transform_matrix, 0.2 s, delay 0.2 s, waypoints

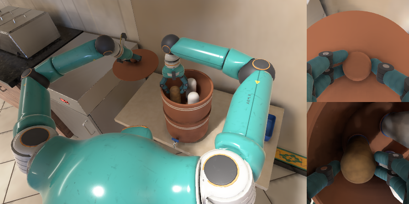R 481 -55 326, 0 0 -100, 23 -97 0, 45, tips 0 -32 146, 12 30 147, -12 30 147. L 591 156 412, 66 -11 -74, -17 -99 -1, 27, tips 0 23 145, 12 -21 145, -12 -22 146. Base. Camera -101 -178 932, 61 25 -75, 22 -96 -14
right matrix: 0.972 0.233 0.001 0.481 0.233 -0.972 -0.003 -0.055 0.000 0.003 -1.000 0.326; gripper: 0.045; thumb: 0.000 -0.032 0.146; index: 0.012 0.030 0.147; middle: -0.012 0.030 0.147
left matrix: 0.732 -0.168 0.660 0.591 -0.131 -0.986 -0.106 0.156 0.669 -0.008 -0.743 0.412; gripper: 0.027; thumb: 0.000 0.023 0.145; index: 0.012 -0.021 0.145; middle: -0.012 -0.022 0.146
base: 0.000 0.000 0.000

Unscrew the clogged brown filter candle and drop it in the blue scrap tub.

right matrix: 0.971 0.237 0.002 0.481 0.237 -0.971 -0.003 -0.055 0.001 0.003 -1.000 0.325; gripper: 0.026; thumb: 0.000 0.003 0.131; index: 0.012 0.002 0.138; middle: -0.012 0.002 0.138
left matrix: 0.730 -0.179 0.659 0.590 -0.137 -0.984 -0.114 0.156 0.669 -0.007 -0.743 0.415; gripper: 0.013; thumb: 0.000 -0.007 0.132; index: 0.012 0.005 0.132; middle: -0.012 0.001 0.137
base: -0.001 0.000 0.000
